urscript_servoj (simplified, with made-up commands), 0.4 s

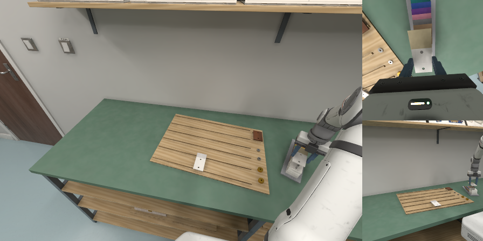R joints 31 33 97 1 50 -4, 539 -286 109, 1 1 -100, -46 -89 -1, 49. Torso joints 507. Base. Camera 7 166 698, 75 15 -65, 19 -98 0
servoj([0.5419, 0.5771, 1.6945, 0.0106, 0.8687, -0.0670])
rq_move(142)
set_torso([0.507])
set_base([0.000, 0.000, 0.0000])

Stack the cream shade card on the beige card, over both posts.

servoj([0.5534, 0.5770, 1.6982, 0.0050, 0.8681, -0.0690])
rq_move(168)
